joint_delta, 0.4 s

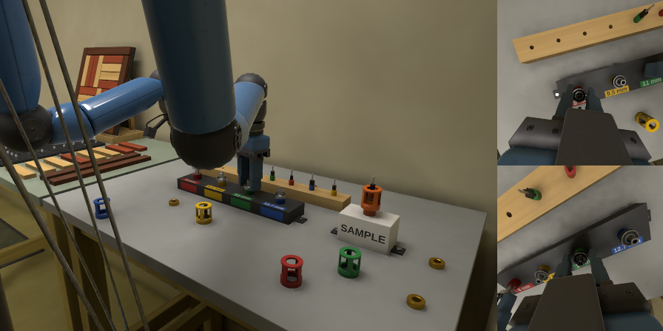R joints -26 12 92 0 -103 42, 463 -25 908, 0 0 -100, -28 -96 0, 36. L joints -5 -6 114 7 -89 -18, 463 154 930, 31 -15 -94, -42 -91 0, 27. Torso joints 777. Base. Camera -171 -516 1203, 75 59 -30, 61 -79 0

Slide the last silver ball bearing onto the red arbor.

R500502511500488500507 L500500500500499500473 B500500500
